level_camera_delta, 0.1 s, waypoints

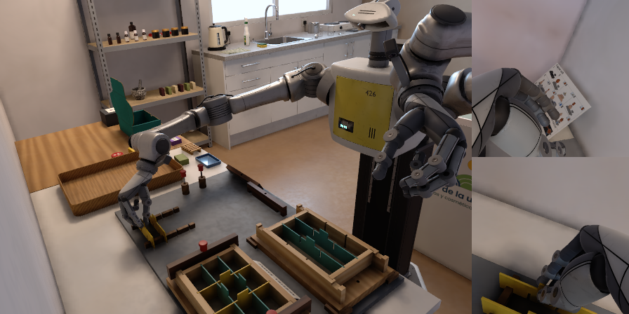R -312 604 849, 19 94 -28, -82 0 -57, 0, tips 17 41 135, 26 57 136, 7 57 136, -11 44 71. L 205 247 423, -71 57 -42, -51 0 86, 30, tips 15 -28 134, 26 -74 135, 7 -74 135, -11 -43 71. Base. Camera 1449, -3 43 90, 100 6 0

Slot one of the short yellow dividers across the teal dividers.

R500476500500501500499t501511496i499496498m500496497r500500496 L500501500500500500499t500499499r500500500 B500500500
